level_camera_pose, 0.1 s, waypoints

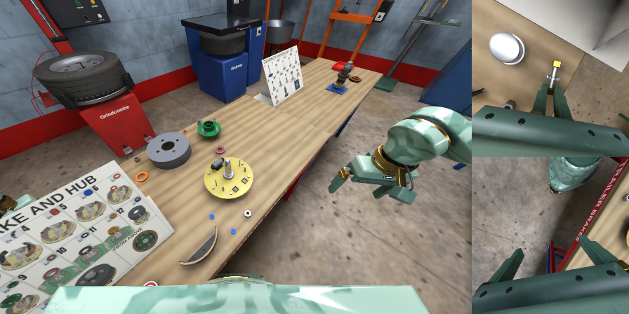R 330 394 207, 0 100 0, -99 0 13, 110. L -623 549 149, 17 98 -12, -51 -2 -86, 13. Base. Head 0 50. Camera 584, 0 77 64, 100 0 0
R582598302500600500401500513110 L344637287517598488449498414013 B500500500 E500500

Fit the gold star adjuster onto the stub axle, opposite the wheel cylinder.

R582598302500600499401500512110 L346631288517598488450498413000 E501499
